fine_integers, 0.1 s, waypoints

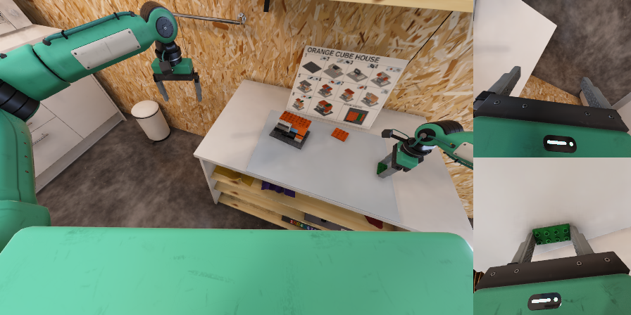R 462 -595 21, 0 0 -100, 85 -52 0, 63. L 620 198 235, 0 0 -100, 0 100 0, 110. Base. Camera 126 -1 576, 57 1 -82, 1 -100 0
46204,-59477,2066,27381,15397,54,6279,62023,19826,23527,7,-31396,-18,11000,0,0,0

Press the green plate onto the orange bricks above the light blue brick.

46197,-59466,3315,27335,15479,-36,5286,62043,19912,23503,9,-31406,-2,11000,-23,69,-1
